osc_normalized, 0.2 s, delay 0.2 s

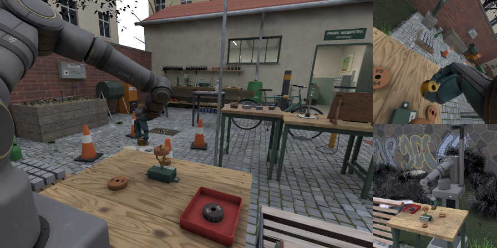R 523 89 137, 1 0 -100, 42 91 1, 23, tips 12 20 104, 18 55 105, 4 57 105. Base. Camera -1 -298 361, 90 36 -25, 38 -92 2

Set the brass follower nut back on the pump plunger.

[0.000, -0.156, 0.068, -0.003, 0.003, 0.529, 0.79, 0.000, 0.000, 0.000, 0.000, 0.000, 0.000, 0.000, 0.000, 0.000, 0.000, 0.000, 0.000]
